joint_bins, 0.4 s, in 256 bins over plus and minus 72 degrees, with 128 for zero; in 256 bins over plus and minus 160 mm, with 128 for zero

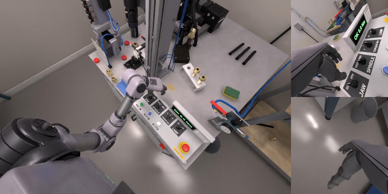R joints -29 11 63 0 -41 0, 7 -414 589, -67 -20 -71, 73 -5 -68, 96, tips 15 -12 123, 26 106 124, 5 106 125, -16 106 122, -40 102 103. L joints 4 -3 121 27 -90 -39, 469 165 979, 13 -8 -99, -68 72 -15, 40, tips 15 -19 125, 23 -74 125, 5 -75 125, -11 -40 66, -27 -37 59. Torso joints 547. Base. Head 40 68. Camera 204 36 1635, 29 24 -93, 64 -77 0

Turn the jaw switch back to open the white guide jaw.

128 128 128 128 128 128 255 128 128 128 128 128 128 128 128 128 128 128 128 128 128 128 126 126 123 127 133 127 107 128 128 128 128 128 128 128 128 128 128 128 128 128 128 128 128 128 128 128 128 128
